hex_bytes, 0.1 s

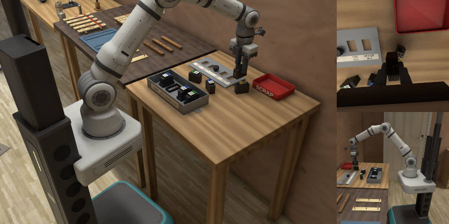R 285 681 1193, -1 100 -1, 58 0 -82, 24. Base. Camera 790, -2 60 80, 100 3 0

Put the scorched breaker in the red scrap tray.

8EA8B5802800800800FFF800800800
